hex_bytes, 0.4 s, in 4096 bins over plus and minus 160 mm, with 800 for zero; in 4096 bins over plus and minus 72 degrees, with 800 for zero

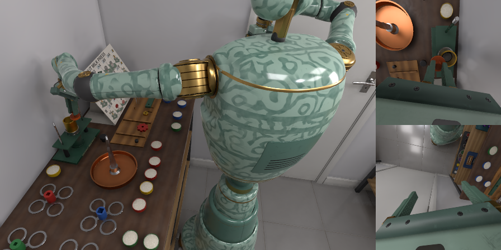R 344 491 1076, 0 100 0, -96 0 -28, 110. L -468 678 820, -6 99 -16, -91 1 41, 16. Base. Camera 892, 3 67 74, 100 -4 0

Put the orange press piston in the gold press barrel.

8008008008008008000008399317D27FC7F881CFFB800800800
